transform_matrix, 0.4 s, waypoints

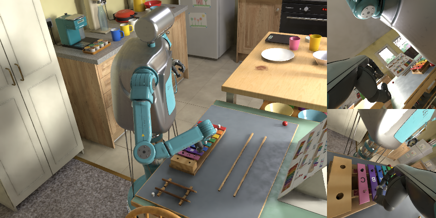R 293 -247 68, 4 3 -100, -39 92 1, 2, tips 18 34 106, 19 58 108, 7 45 63. L 159 321 182, 59 -49 -64, -49 41 -76, 19, tips 16 -23 106, 17 -71 108, 7 -44 74. Base. Camera 417 -1447 1098, -19 82 -54, 98 16 -9
right matrix: -0.921 -0.388 0.039 0.293 -0.387 0.922 0.028 -0.247 -0.046 0.011 -0.999 0.068; gripper: 0.002; thumb: 0.018 0.034 0.106; index: 0.019 0.058 0.108; middle: 0.007 0.045 0.063
left matrix: -0.641 -0.493 0.588 0.159 -0.768 0.414 -0.489 0.321 -0.003 -0.765 -0.644 0.182; gripper: 0.019; thumb: 0.016 -0.023 0.106; index: 0.017 -0.071 0.108; middle: 0.007 -0.044 0.074
base: 0.000 0.000 0.000

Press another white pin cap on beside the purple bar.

right matrix: -0.921 -0.388 0.041 0.293 -0.387 0.922 0.027 -0.248 -0.048 0.009 -0.999 0.060; gripper: 0.000; thumb: 0.019 0.041 0.103; index: 0.020 0.049 0.103
left matrix: -0.640 -0.493 0.588 0.159 -0.768 0.414 -0.489 0.321 -0.002 -0.765 -0.644 0.182; gripper: 0.020
